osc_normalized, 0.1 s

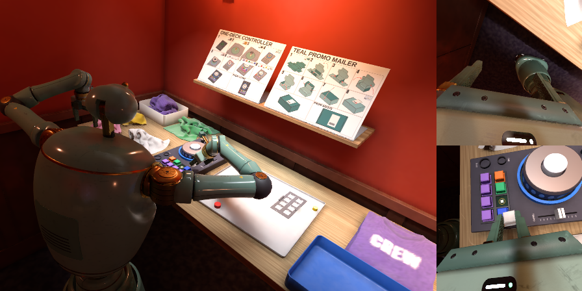R 492 -138 98, 21 62 -76, 97 -25 7, 25. L 366 399 199, 0 1 -100, 0 -100 -1, 110. Base. Camera -504 -637 826, 81 32 -49, 42 -90 11

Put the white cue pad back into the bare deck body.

[0.005, 0.078, -0.004, 0.101, -0.008, -0.024, 1.00, 0.000, 0.000, 0.000, 0.000, 0.000, 0.000, -1.00, 0.000, 0.000, 0.000]
